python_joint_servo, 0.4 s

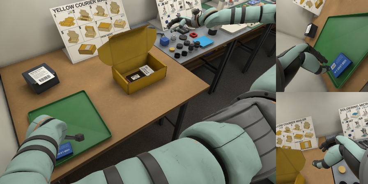R joints 60 68 -62 89 46 -19 118, 658 -245 186, 37 76 -53, 90 -44 0, 40, tips 12 13 104, 18 65 106, 3 66 105. L joints 34 97 -55 105 63 -31 38, 468 484 85, 4 22 -97, -98 22 0, 12, tips 13 -21 105, 17 -40 105, 4 -51 105. Torso joints 230. Base. Camera 49 453 647, 55 -43 -72, -62 -79 0
right.servo_j([1.047, 1.189, -1.086, 1.558, 0.807, -0.326, 2.056])
right.gripper.move(0.040)
right.move_thumb(0.012, 0.013, 0.104)
right.move_index(0.018, 0.065, 0.106)
right.move_middle(0.003, 0.066, 0.105)
left.servo_j([0.600, 1.686, -0.967, 1.829, 1.099, -0.540, 0.661])
left.gripper.move(0.012)
left.move_thumb(0.013, -0.021, 0.105)
left.move_index(0.017, -0.040, 0.105)
left.move_middle(0.004, -0.051, 0.105)
torso.move(0.230)
base.move(0.000, 0.000, 0.000)

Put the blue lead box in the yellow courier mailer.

right.gripper.move(0.039)
right.move_thumb(0.013, 0.013, 0.104)
right.move_middle(0.003, 0.065, 0.105)
left.gripper.move(0.004)
left.move_thumb(0.013, -0.027, 0.105)
left.move_index(0.018, -0.048, 0.106)
left.move_middle(0.004, -0.052, 0.105)
